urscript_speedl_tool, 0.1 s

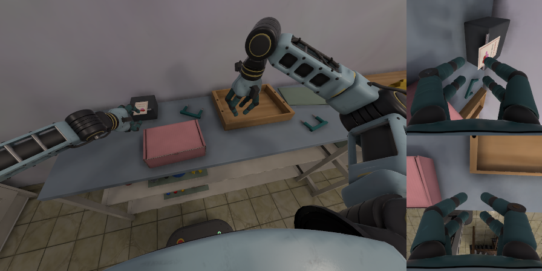R 130 330 378, -2 100 8, 97 0 25, 20, tips 19 -18 131, 19 18 131, -19 18 131, -19 -18 131. L -295 414 416, 9 63 77, -11 -76 64, 29, tips 19 23 132, 19 -23 131, -19 -23 131, -19 23 131. Base. Camera 512, 0 79 61, 100 0 0

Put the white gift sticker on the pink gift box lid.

speedl(in_tool([0.000, 0.000, 0.000, 0.00, 0.00, 0.00]), a=5) # right
rq_move(208) # right
set_thumb([0.000, 0.000, 0.000]) # right
set_index([0.000, 0.000, 0.000]) # right
set_middle([0.000, 0.000, 0.000]) # right
set_ring([0.000, 0.000, 0.000]) # right
speedl(in_tool([0.000, 0.029, 0.070, 0.00, 0.00, 0.00]), a=5) # left
rq_move(187) # left
set_thumb([0.000, 0.000, 0.000]) # left
set_index([0.000, 0.000, 0.000]) # left
set_middle([0.000, 0.000, 0.000]) # left
set_ring([0.000, 0.000, 0.000]) # left
set_base([0.000, 0.000, 0.00])
